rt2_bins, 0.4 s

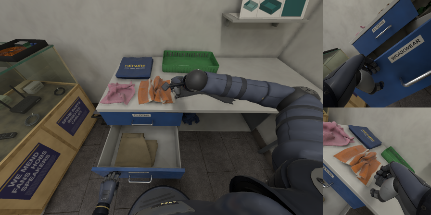R 550 -199 515, 18 0 -98, 98 0 18, 31, tips 15 24 124, 21 70 125, 4 70 125, -12 70 121, -28 73 109. L 309 191 155, 55 -15 -82, -79 22 -57, 32, tips 15 -23 124, 21 -70 125, 4 -70 126, -12 -70 121, -28 -73 109. Base. Head -14 49. Camera 126 -20 923, 64 -16 -75, -25 -97 0

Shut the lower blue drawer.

0 128 128 128 128 128 128 173 128 128 128 128 128 128 128 128 128 128 128 128 128 128 128 128 128 128 128 128 128 158 128 128 128 128 128 128 128 128 128 128 128 128 128 128 128 131 128 128 128 128
